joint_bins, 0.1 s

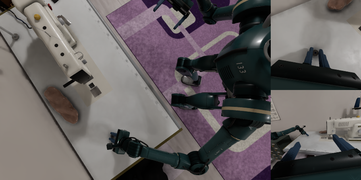R joints 12 22 13 133 -95 72 -32, 416 -147 261, 51 85 -7, 86 -51 10, 110. L joints 27 52 -18 85 -127 63 3, 576 442 20, 60 -4 -80, -7 -100 0, 20. Torso joints 297. Camera 483 291 960, 1 -13 -99, -98 -17 1

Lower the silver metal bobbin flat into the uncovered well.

128 128 128 128 128 128 128 255 134 125 128 130 125 136 130 37 128
